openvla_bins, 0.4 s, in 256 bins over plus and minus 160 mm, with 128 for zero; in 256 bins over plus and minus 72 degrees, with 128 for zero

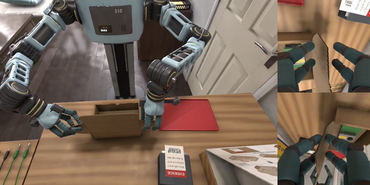R -241 136 540, 59 57 57, -11 -65 75, 2, tips 19 -9 131, 19 9 132, -19 11 131, -19 -12 132. L 38 116 545, -13 77 63, 11 64 -76, 32, tips 18 24 131, 19 -24 131, -19 -24 131, -19 24 131. Base. Camera 1478, 0 -61 -79

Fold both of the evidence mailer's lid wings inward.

128 128 128 128 128 128 0 128 130 127 128 124 126 128 123 126 128 131 126 128 128 129 128 128 128 44 128 124 128 128 133 128 128 133 128 128 125 128 128 128 128
